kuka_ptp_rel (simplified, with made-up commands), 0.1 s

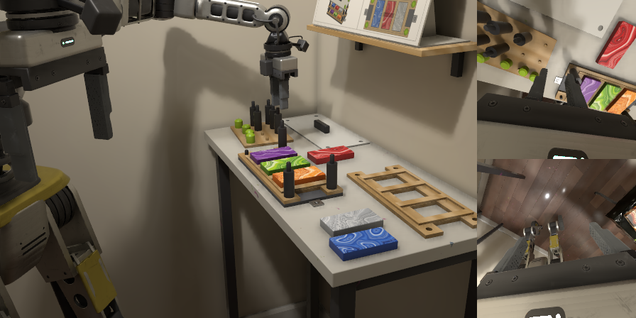R joints 114 56 -93 122 -69 97 -114, 348 -205 295, 0 0 -100, 0 -100 0, 110. L joints 81 94 -93 81 -88 78 -147, 322 605 119, 1 1 -100, 72 -70 0, 32. Torso joints 451. Base. Camera 701 -591 465, -36 86 -37, 93 37 -5

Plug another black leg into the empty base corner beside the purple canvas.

R: PTP_REL {A1 0.02, A2 0.03, A3 0.01, A4 0.05, A5 0.01, A6 0.00, A7 0.02}
L: PTP_REL {A1 -0.57, A2 -0.24, A3 0.16, A4 -4.46, A5 1.03, A6 -0.03, A7 -2.06}
L: GRIP(32.8)
